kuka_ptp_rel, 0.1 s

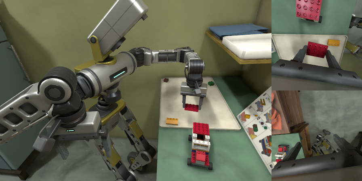R joints 118 83 -85 124 -67 115 -79, 289 -340 271, 0 0 -100, -81 -59 0, 110. L joints 80 47 -75 114 -93 100 -9, 401 177 129, 0 0 -100, -96 -27 0, 62. Torso joints 350. Base. Camera 587 -455 609, -56 66 -51, 80 60 -10

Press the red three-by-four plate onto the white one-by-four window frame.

L: PTP_REL {A1 0.82, A2 -4.52, A3 -0.32, A4 -4.28, A5 -0.28, A6 0.46, A7 0.81}
L: GRIP(52.4)
